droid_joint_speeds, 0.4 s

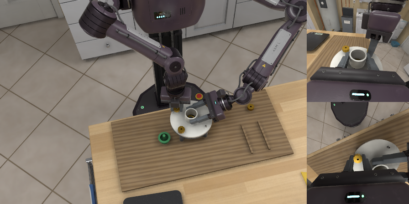R joints 123 9 -134 110 -44 19 -157, 420 -43 103, -1 0 -100, 29 96 0, 25. L joints 81 50 -116 100 -1 33 -119, 469 6 113, 0 -94 -34, -100 0 0, 49. Torso joints 832. Base. Camera 1159 -160 1366, -53 2 -85, 17 98 -8

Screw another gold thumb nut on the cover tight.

[-0.24, 0.17, 0.27, -0.04, -0.36, -0.14, 1.70, 1.00, 0.00, 0.00, 0.00, 0.00, 0.00, 0.00, 0.00, 0.64, 0.000, 0.000, 0.000, 0.000]
